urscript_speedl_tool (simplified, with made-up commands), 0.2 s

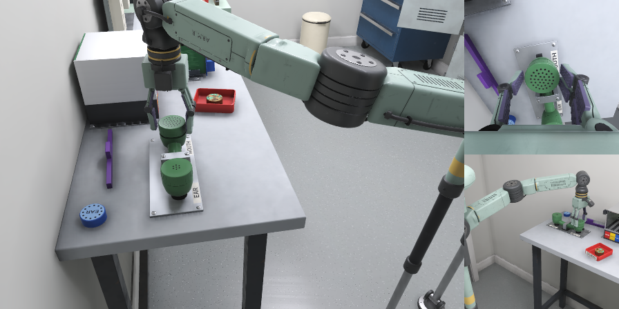R -130 437 702, 0 100 0, 100 0 -1, 66. Base. Camera 514, 0 60 80, 100 0 0

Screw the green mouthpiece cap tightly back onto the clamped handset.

speedl(in_tool([-0.001, -0.002, -0.001, 0.00, -0.03, -2.10]), a=5)
rq_move(114)
set_base([0.000, 0.000, 0.00])
